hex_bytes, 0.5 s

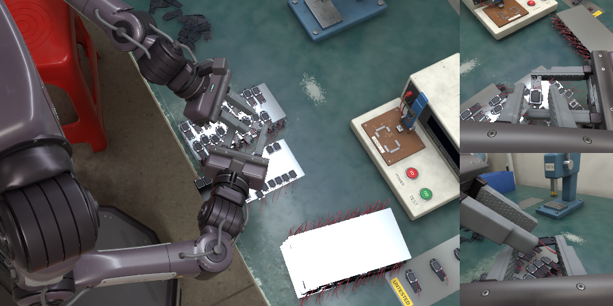R 48 1313 641, 26 17 95, 96 0 -26, 46. L 38 1289 648, 72 66 -21, -27 -1 -96, 30. Camera 1437, 1 91 41, 100 -1 0

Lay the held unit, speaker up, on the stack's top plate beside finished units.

800800800800800800AA68077FF80280F802813C91
